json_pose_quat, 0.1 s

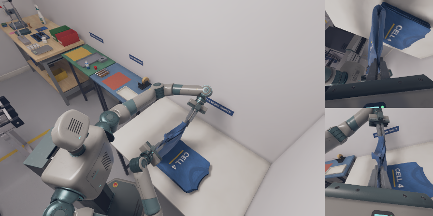R 385 258 331, 28 83 -49, 77 -49 -40, 8. L 506 437 331, -38 -68 -63, 91 -17 -37, 9. Base. Camera 507 -293 1276, -15 66 -74, 98 22 0
{"right": {"position": [0.385, 0.258, 0.331], "rotation": [0.383, -0.799, -0.326, -0.330], "gripper": 0.008}, "left": {"position": [0.506, 0.437, 0.331], "rotation": [0.120, 0.642, 0.634, -0.414], "gripper": 0.009}, "base": [0.000, 0.000, 0.000]}

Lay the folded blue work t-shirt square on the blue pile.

{"right": {"position": [0.397, 0.250, 0.322], "rotation": [0.394, -0.808, -0.302, -0.318], "gripper": 0.006}, "left": {"position": [0.517, 0.431, 0.323], "rotation": [0.100, 0.631, 0.649, -0.414], "gripper": 0.006}}
